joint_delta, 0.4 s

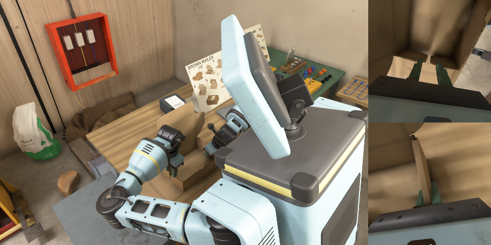R joints 102 35 -112 124 -137 76 -78, 431 -135 869, 44 -1 -90, -3 -100 0, 9. L joints 89 29 -78 108 -108 96 -16, 437 98 929, 3 -1 -100, -100 3 -3, 34. Torso joints 465. Base. Camera -103 518 1760, 57 -52 -64, -69 -73 -1

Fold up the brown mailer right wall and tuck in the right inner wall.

R503504500507492501499491 L491501491497489491498502 B500500500
